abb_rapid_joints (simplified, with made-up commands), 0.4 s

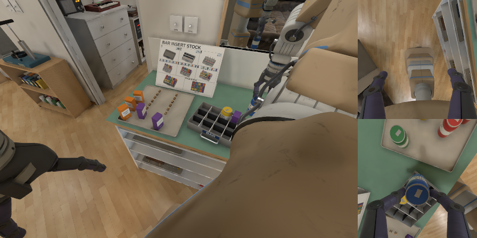R joints 3 135 -69 106 -19 30 -39, 107 -656 199, -1 0 -100, -70 72 0, 47, tips 0 -32 146, 0 32 146. L joints 123 -3 -87 101 -84 32 -73, 283 24 310, 0 0 -100, 0 -100 0, 126, tips 0 75 146, 0 -74 147. Torso joints 502. Base. Head -50 48. Camera 70 -64 609, 43 -51 -75, -77 -64 0
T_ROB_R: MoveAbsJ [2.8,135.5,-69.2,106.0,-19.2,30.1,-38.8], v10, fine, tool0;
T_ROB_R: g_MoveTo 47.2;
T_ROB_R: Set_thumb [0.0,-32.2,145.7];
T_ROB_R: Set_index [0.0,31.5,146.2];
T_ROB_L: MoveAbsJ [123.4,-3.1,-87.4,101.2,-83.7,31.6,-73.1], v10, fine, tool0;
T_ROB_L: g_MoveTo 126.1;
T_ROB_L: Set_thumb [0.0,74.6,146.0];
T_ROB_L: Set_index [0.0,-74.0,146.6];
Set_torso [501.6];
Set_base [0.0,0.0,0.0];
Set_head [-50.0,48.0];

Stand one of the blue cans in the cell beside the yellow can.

T_ROB_R: MoveAbsJ [-15.1,133.4,-40.3,98.1,-25.0,33.8,-25.6], v400, fine, tool0;
T_ROB_R: g_MoveTo 32.4;
T_ROB_R: Set_thumb [0.0,-19.6,142.7];
T_ROB_R: Set_index [0.0,13.2,141.5];
T_ROB_L: MoveAbsJ [123.4,-3.0,-87.3,101.5,-83.6,31.6,-72.9], v10, fine, tool0;
Set_base [-0.2,0.0,0.0];
